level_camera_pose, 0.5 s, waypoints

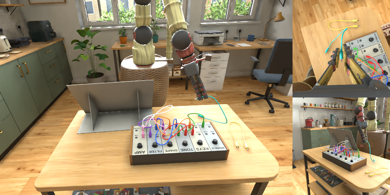R 256 378 706, 41 91 -10, -27 2 -96, 10. Base. Camera 576, -2 48 88, 100 4 0
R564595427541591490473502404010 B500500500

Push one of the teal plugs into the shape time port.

R533590400585552498497501400007
